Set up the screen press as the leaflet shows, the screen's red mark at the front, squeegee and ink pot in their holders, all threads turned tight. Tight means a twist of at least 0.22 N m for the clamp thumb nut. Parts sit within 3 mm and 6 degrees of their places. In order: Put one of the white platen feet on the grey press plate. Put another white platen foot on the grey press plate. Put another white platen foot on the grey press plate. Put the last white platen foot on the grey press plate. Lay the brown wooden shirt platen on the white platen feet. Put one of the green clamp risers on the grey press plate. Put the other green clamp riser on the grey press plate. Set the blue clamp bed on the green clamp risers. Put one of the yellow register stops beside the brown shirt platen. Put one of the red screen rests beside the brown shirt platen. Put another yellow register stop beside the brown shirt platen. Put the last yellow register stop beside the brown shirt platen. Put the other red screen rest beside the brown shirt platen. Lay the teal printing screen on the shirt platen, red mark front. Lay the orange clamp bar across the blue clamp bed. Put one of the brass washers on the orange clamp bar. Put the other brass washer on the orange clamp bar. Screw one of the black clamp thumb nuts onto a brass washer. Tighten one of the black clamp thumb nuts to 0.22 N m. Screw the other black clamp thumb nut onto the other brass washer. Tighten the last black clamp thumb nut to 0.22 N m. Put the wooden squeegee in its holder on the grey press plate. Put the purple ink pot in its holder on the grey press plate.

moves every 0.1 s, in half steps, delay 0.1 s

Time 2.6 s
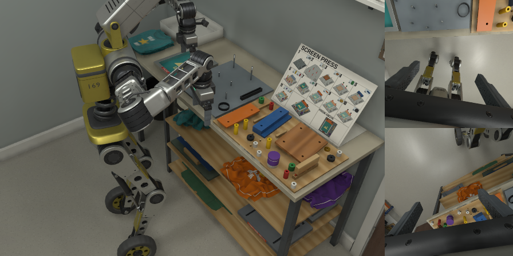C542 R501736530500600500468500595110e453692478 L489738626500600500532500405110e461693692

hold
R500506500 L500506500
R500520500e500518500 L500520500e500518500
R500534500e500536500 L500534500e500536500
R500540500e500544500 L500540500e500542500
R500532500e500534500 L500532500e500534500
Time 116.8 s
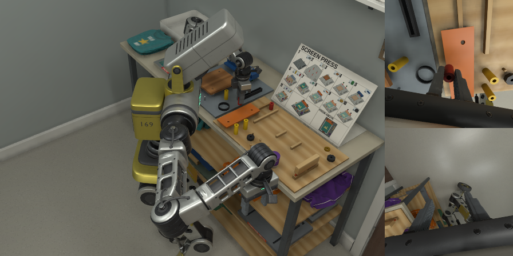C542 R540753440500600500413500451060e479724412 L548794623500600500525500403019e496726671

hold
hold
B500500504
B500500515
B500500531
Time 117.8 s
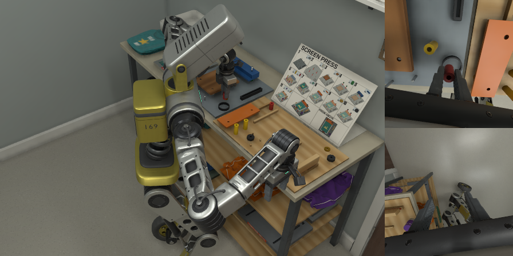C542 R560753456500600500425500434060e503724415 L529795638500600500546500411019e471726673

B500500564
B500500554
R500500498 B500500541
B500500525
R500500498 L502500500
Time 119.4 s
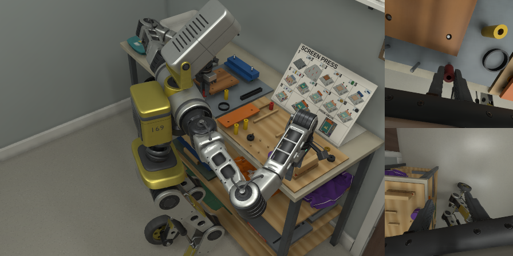C542 R575753476500600500440500420060e531724426 L508800647500600501563500422019e442726670

hold
hold
hold
L500512500
L500524500
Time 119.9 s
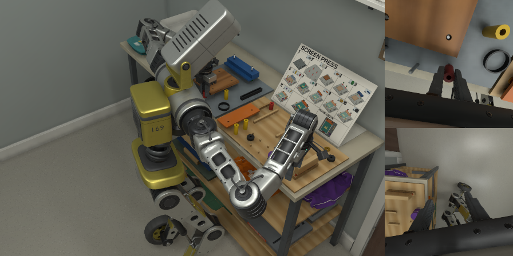C542 R575753476500600500440500420060e531724426 L508801647500600500563500422019e443727670

L500526500
L500520500
L500512500
L500504500500500500510
L500500500500500500509
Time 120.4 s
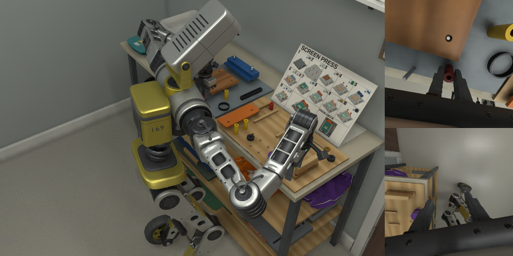C542 R575753476500600500440500420060e531724426 L508806647500600500563500422021e444728670

hold
hold
L500496500
L502472500
L505444495500502500500
L523434475500508500500
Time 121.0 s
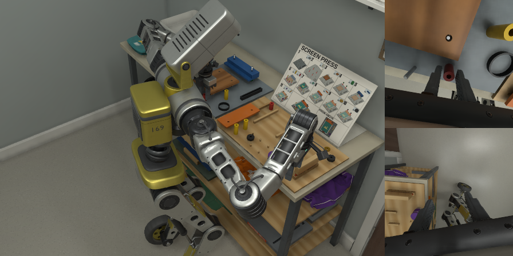C542 R575753476500600500440500420060e531724426 L508804647500600500563500422028e443727670

L543442452500514500504
L559464434500520500500
L567484424500522500500
L571496419500522500500
L571498421500524500500e627538491
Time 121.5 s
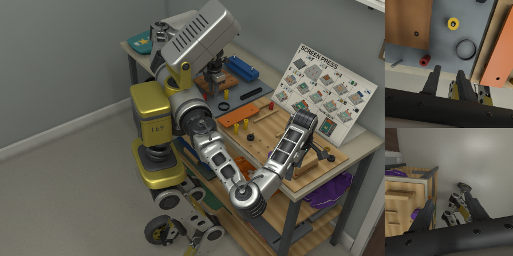C542 R575753476500600500440500420060e531724426 L520792634500600500552500414032e459734673

L569500422500524500500e623528482
L569500422500524500500
L571500419498522500500
L571500419498522500500
L566500424500522500500
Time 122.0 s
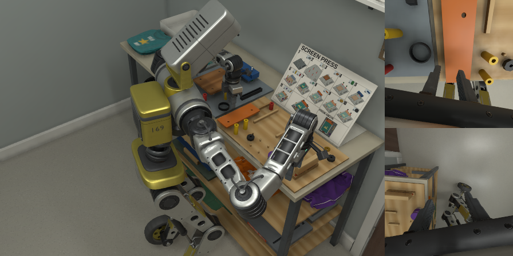C542 R575753476500600500440500420060e531724426 L539792612500600500532500405032e492742667

L559500432500520498500
L544500450500516498500
L530500467500510498500
L515500484
L505500495500502500500
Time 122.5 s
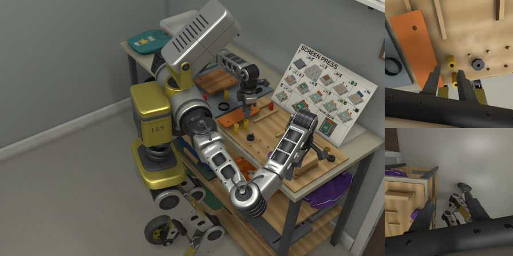C542 R575753476500600500440500420060e531724426 L552792597500600500517500401032e511745655

hold
hold
L498520500
L498538500
L498548500
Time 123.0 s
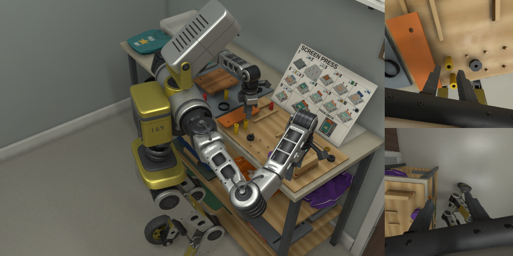C542 R575753476500600500440500420060e531724426 L553792596500600500516500401032e511745654

L500546500
L498540500
L500530500
L500516500
hold
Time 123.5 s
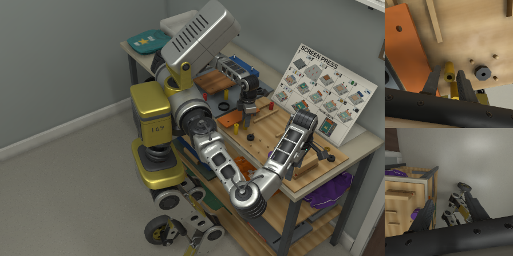C542 R575753476500600500440500420060e531724426 L552804596500600500516501401032e510750654

hold
L498500500498500500480
hold
L500500500500500500500
hold
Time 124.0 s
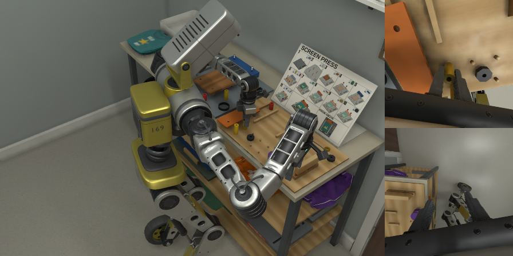C542 R575753476500600500440500420060e531724426 L552805596500600499516500401018e509750654

L500494500
L498470502
L496444509500498500500
L483434534500492500500
L468440560500486500500
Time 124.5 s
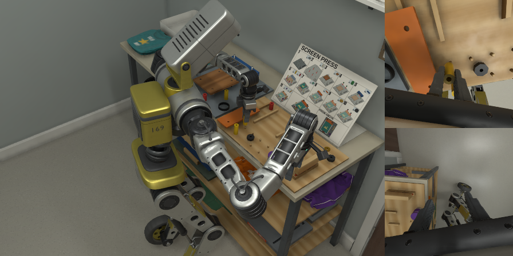C542 R575753476500600500440500420060e531724426 L552797597500600500517500401018e509748655

L456462581500480500500
L452482592500478502500
L451496595500476502500
L451498595500476500500
L449500595500476500500
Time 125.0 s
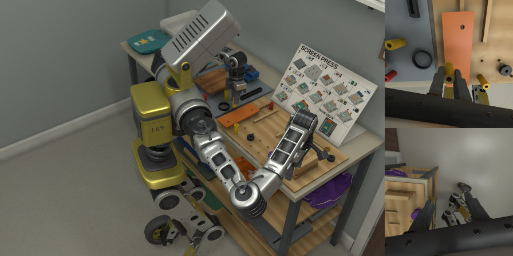C542 R575753476500600500440500420060e531724426 L540790620500600500536500407018e490741668

L449500597500478502500
L449500597500478502500
L451500596500476500500
L451502595502476500500
L451500595502476500500
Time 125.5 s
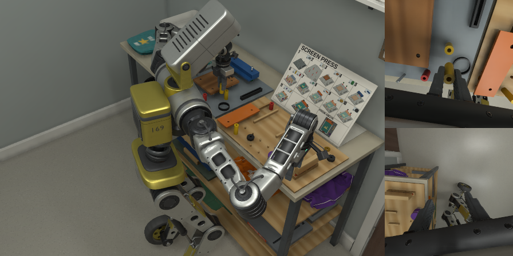C542 R575753476500600500440500420060e531724426 L526790646500600499555499416018e462734673

L451500595500478500500
L449500595500478500500
L449500597500476502500
L451500596500476502500
L451500596502476500500
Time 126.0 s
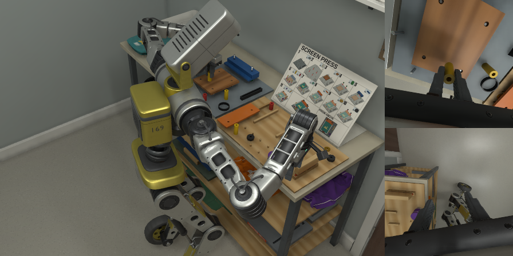C542 R575753476500600500440500420060e531724426 L513790672500600499572500430018e443726670

L449500595502478500500
L452500590500478500500
L456500581500480500500
L468500562502484500500
L478500542502490502500
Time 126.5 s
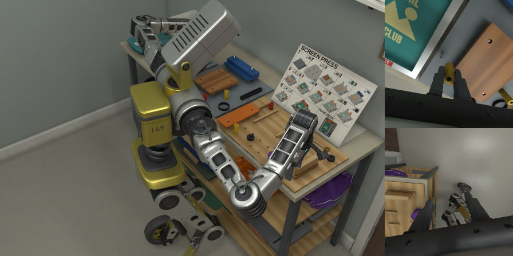C542 R575753476500600500440500420060e531724426 L501790695500600499584499446018e436722667

L490500521
hold
L500500500500500500500
hold
hold
L500508498
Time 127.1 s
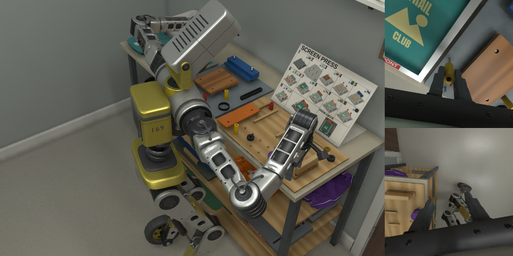C542 R575753476500600500440500420060e531724426 L499790699500600500586500448018e436722667

L502516498
L502518498
L502516498
L500516498
L500514500
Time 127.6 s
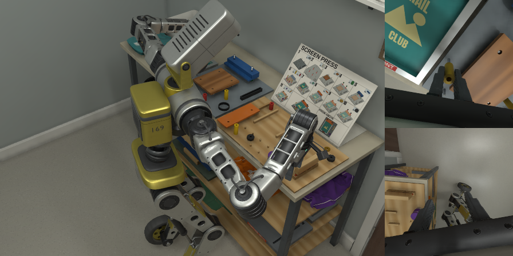C542 R575753476500600500440500420060e531724426 L499794699500600500586500448018e436722668

hold
L500504500
hold
hold
L500518500
L500536500
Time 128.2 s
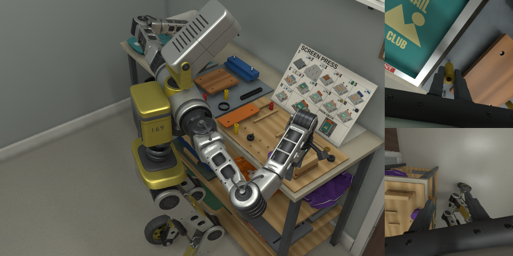C542 R575753476500600500440500420060e531724426 L499795699500600500586500448018e437722668

L500542498
L500536498
L500520500
L500508500500500500510
hold
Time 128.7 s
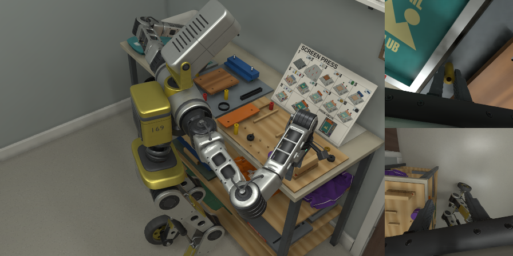C542 R575753476500600500440500420060e531724426 L499804699500600500586500448018e439724669

hold
hold
L500494500
L500470500
L503444493500502500504
L514442462500514500500
